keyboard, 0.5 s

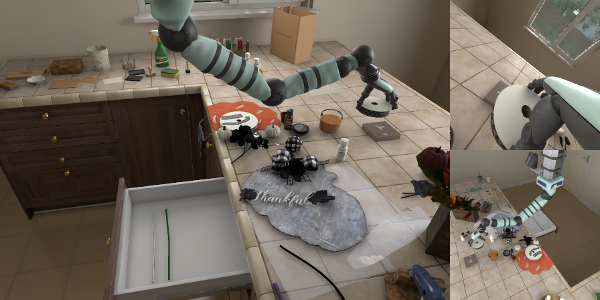R 578 579 1095, 0 100 0, 98 0 18, 96, tips 16 -15 121, 27 116 118, 5 115 121, -17 110 119, -40 102 103. Base. Camera 1672, 0 59 81, 100 0 0

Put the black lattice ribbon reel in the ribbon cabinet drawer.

B 36 -129 0.0
